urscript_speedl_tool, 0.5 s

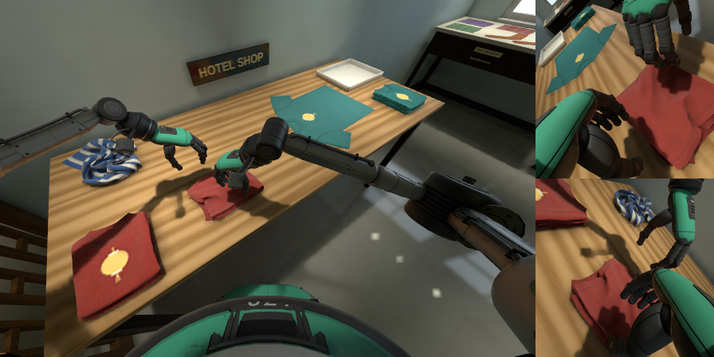R -96 415 282, -3 100 -5, -89 0 46, 54, tips 15 12 125, 21 81 126, 4 82 125, -13 82 122, -28 83 109. L -241 419 373, 3 100 -4, -90 1 -43, 54, tips 15 -12 124, 21 -81 125, 4 -81 125, -12 -81 122, -27 -84 109. Base. Head 0 48. Camera 1323, 0 80 60, 100 0 0

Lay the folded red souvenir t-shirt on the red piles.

speedl(in_tool([-0.026, -0.012, -0.002, -0.03, 0.02, 0.67]), a=5) # right
rq_move(110) # right
set_thumb([0.000, 0.000, 0.000]) # right
set_index([0.000, 0.000, 0.000]) # right
set_middle([0.000, 0.000, 0.000]) # right
set_ring([0.000, 0.000, 0.000]) # right
set_little([0.000, 0.000, 0.000]) # right
speedl(in_tool([-0.016, -0.039, -0.001, -0.02, 0.03, 0.11]), a=5) # left
rq_move(113) # left
set_thumb([0.000, 0.000, 0.000]) # left
set_index([0.000, 0.000, 0.000]) # left
set_middle([0.000, 0.000, 0.000]) # left
set_ring([0.000, 0.000, 0.000]) # left
set_little([0.000, 0.000, 0.000]) # left
set_base([0.000, 0.000, 0.000])
set_head([0.00, 0.00])
